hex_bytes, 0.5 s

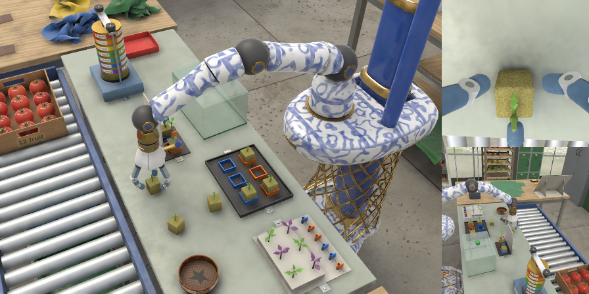R -206 1063 940, -2 100 -1, -1 -1 -100, 55, tips 0 -35 147, 31 18 146, -31 18 146. Base. Camera 1105, 0 70 72, 100 0 0

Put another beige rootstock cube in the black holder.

7FF800833800800800B1280083D7FE7C57DF7FF82E7E37FE800800800
